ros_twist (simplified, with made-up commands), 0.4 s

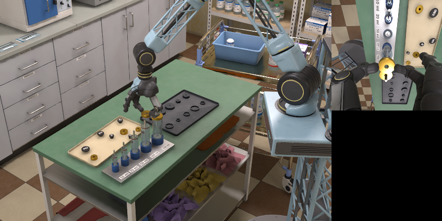R 672 -53 211, 0 0 -100, 80 -60 0, 36, tips 0 -31 158, 30 95 176, 0 28 160, -30 95 176. Camera 465 1643 1300, 6 -84 -53, -100 -7 0

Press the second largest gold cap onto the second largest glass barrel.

twist: {linear: {x: 0.014, y: 0.015, z: -0.073}, angular: {x: 0.00, y: 0.00, z: 0.00}}
gripper: {position: 0.021}
thumb: {thumb_x: 0.000, thumb_y: 0.000, thumb_z: 0.000}
index: {index_x: 0.000, index_y: 0.000, index_z: 0.000}
middle: {middle_x: 0.000, middle_y: 0.000, middle_z: 0.000}
ring: {ring_x: 0.000, ring_y: 0.000, ring_z: 0.000}
